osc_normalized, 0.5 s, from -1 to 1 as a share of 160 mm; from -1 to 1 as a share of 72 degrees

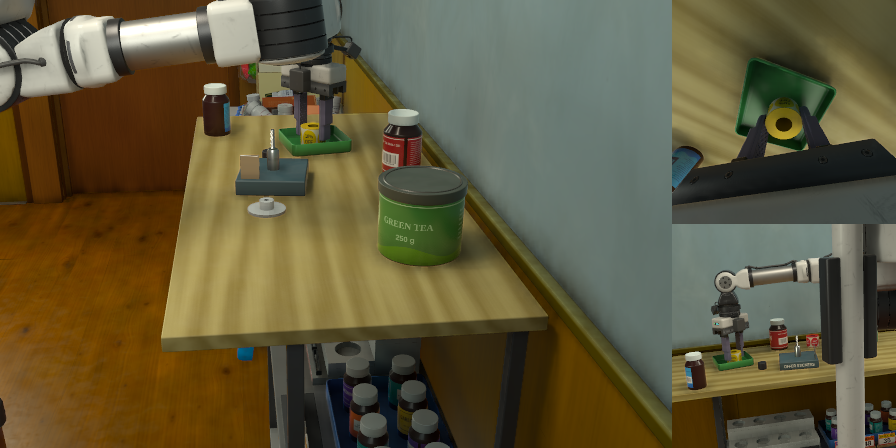R 714 227 32, 0 0 -100, 54 -84 0, 43. Base. Camera 348 -1009 394, 29 87 -39, 95 -31 1

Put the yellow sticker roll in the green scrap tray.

[0.001, 0.000, 0.006, 0.000, 0.000, 0.000, 0.00, 0.000, 0.000, 0.000]
